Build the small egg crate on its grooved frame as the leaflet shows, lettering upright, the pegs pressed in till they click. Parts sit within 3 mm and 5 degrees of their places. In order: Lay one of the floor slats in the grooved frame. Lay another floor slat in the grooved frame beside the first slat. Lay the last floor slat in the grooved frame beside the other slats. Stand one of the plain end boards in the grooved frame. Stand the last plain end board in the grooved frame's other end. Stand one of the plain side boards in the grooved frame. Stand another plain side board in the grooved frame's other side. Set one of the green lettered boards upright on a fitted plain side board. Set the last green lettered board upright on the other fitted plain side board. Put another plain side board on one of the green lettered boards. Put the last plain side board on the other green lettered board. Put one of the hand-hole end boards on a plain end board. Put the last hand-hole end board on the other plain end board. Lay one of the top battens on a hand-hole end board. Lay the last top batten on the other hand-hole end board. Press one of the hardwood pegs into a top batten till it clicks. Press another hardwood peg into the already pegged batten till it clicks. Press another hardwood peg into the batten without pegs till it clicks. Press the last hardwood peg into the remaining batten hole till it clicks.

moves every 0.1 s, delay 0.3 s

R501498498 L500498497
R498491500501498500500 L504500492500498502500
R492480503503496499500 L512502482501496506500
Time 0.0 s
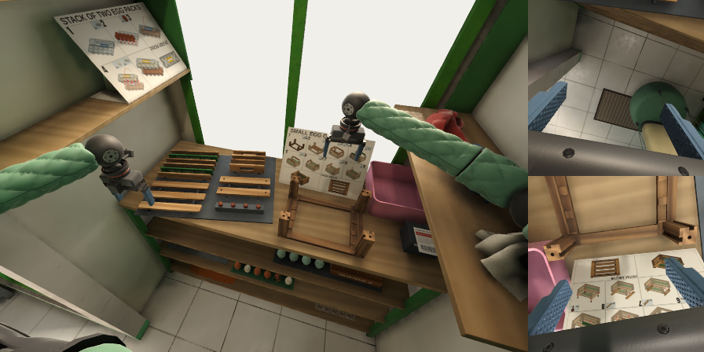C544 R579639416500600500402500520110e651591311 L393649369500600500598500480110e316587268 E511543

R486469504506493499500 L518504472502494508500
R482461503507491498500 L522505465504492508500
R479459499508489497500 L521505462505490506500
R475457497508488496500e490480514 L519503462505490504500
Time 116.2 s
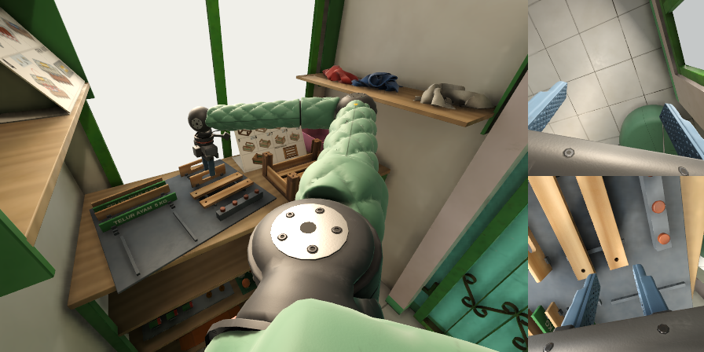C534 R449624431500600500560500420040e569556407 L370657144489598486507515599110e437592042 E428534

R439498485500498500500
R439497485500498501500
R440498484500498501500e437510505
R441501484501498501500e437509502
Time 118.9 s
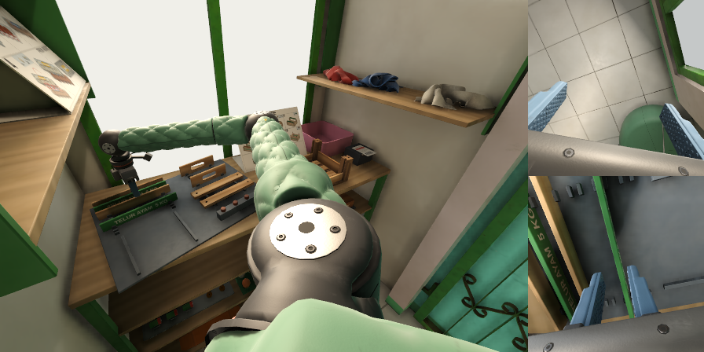C534 R378640415501600501566500425023e504572416 L371657145489598486507514599110e438591042 E428534

R501523499
R502519499
R501512500
R500506500
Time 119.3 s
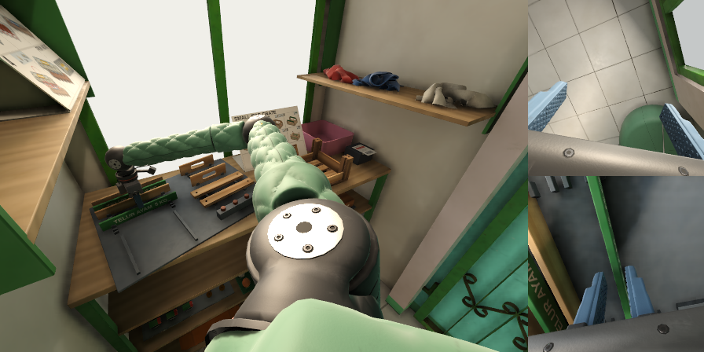C534 R378655415501600500566500425023e502575415 L371656144489598486507514599110e438591042 E428534

R500502499
R501500499
hold
R501498500500500500477
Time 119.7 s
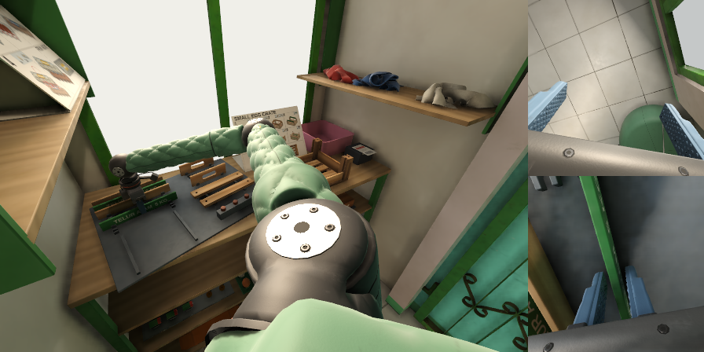C534 R378661415500600501566500425023e502577415 L371656144489598486507514599110e438591042 E428534

hold
hold
R501499499
hold
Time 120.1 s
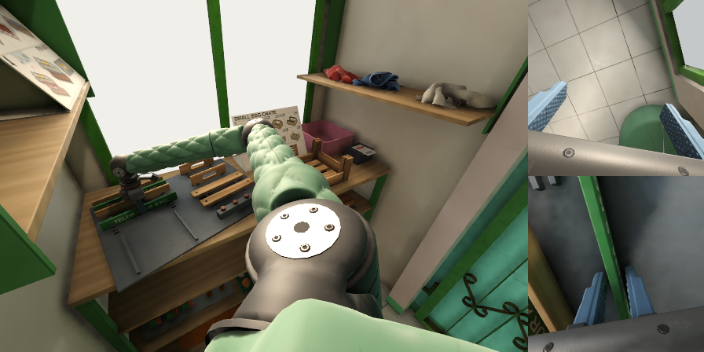C534 R378662415500600500566500425023e502577415 L371656144489598486507514599110e438591042 E428534

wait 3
R501487499
R501473499
R501458500
R503449501e501484502
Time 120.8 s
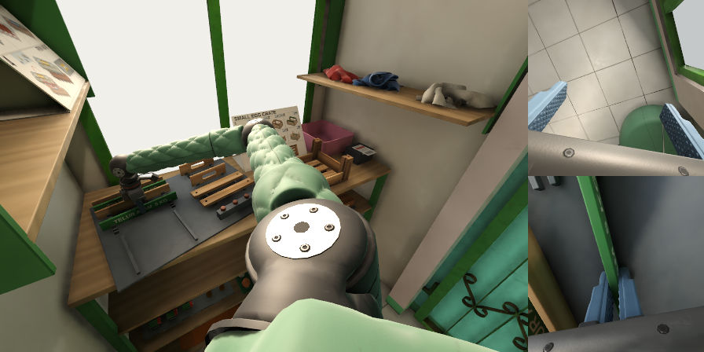C534 R378662415500600501566500425008e502577415 L371656144489598486507514599110e438591042 E428534

R508440504
R516439508
R530447516
R543458524500501500500
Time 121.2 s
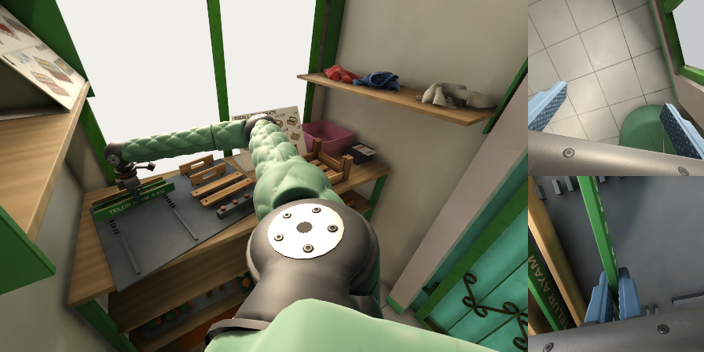C534 R379646415500600501566500425008e504572416 L371656144489598486507514599110e438591042 E428534

R551475529499502500500
R557488532499502500500
R557496533500502500500
R557498533500503500500
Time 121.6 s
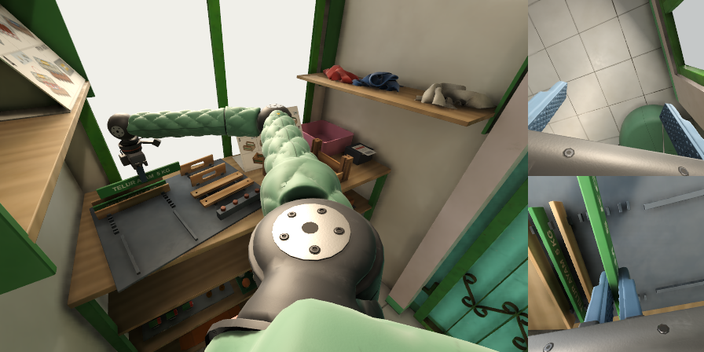C534 R390624421500600501566501425008e517565417 L371657145489599487507514599110e438591042 E428534

R556498532
R558498532500502499500
R558498532501503499500
R558498532501503500500
